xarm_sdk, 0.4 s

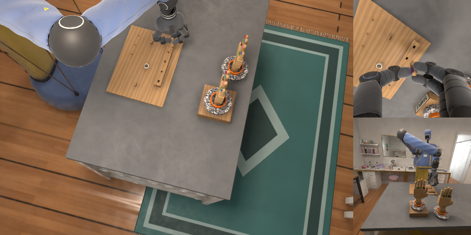R 736 -112 934, 7 -4 -100, 91 41 5, 2, tips 0 -14 158, 15 12 160, -15 10 159. Base. Camera 883 -809 2147, -5 29 -96, 98 20 1
arm.set_servo_cartesian([736.3, -111.9, 933.7, 177.1, 3.6, 114.3])
arm.set_gripper_position(11)
arm.move_thumb(0.0, -13.7, 158.4)
arm.move_index(15.2, 11.6, 160.0)
arm.move_middle(-15.2, 9.9, 159.4)
base.move(0.0, 0.0, 0.0)

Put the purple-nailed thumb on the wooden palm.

arm.set_servo_cartesian([831.1, -70.4, 977.5, 177.7, 4.2, 115.2])
arm.set_gripper_position(3)
arm.move_thumb(0.0, -11.3, 157.4)
arm.move_index(15.2, 8.7, 158.8)
arm.move_middle(-15.2, 8.4, 159.1)
